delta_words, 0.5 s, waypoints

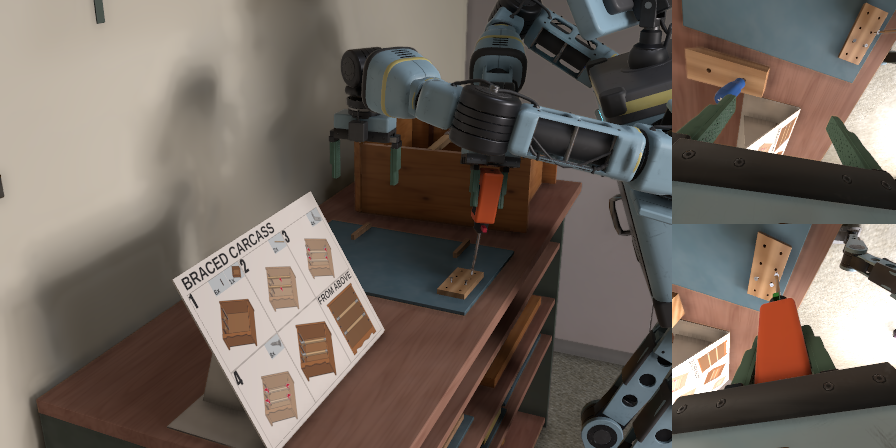R 292 554 1527, -10 94 -34, 99 14 8, 42. L 45 477 1486, -1 100 -1, 92 1 -40, 110. Base. Camera 750, -1 36 93, 100 2 0

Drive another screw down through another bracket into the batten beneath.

R right 1 up 19 close 10 L right 0
